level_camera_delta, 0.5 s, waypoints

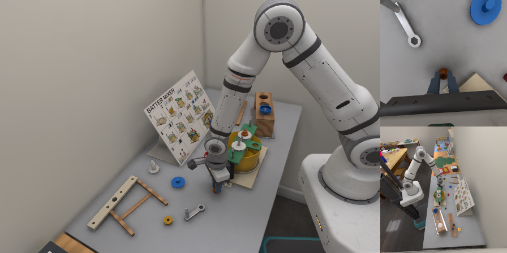R 51 717 577, 0 100 0, -31 0 95, 16. Base. Camera 741, -4 60 80, 100 7 0

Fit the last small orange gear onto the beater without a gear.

R503373554500467500484
